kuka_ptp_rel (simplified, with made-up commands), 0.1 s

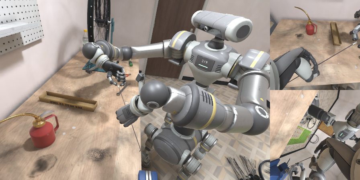R joints 78 49 -48 81 -47 94 16, 600 -168 1098, 34 88 -33, -93 26 -28, 5, tips 14 27 91, 15 52 92, 6 37 62, -9 34 55, -19 34 49. L joints 95 15 -69 67 94 -79 39, 645 -54 1045, -59 -32 -74, -79 42 45, 0, tips 15 -33 90, 17 -43 92, 5 -37 57, -8 -34 51, -18 -34 47. Torso joints 223. Camera 938 215 1413, -64 -55 -54, -71 69 13

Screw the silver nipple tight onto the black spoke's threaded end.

R: PTP_REL {A1 0.78, A2 1.02, A3 -0.02, A4 4.05, A5 -6.31, A6 -0.58, A7 -6.58}
L: PTP_REL {A1 0.00, A2 0.04, A3 0.01, A4 0.07, A5 -0.01, A6 0.00, A7 0.04}
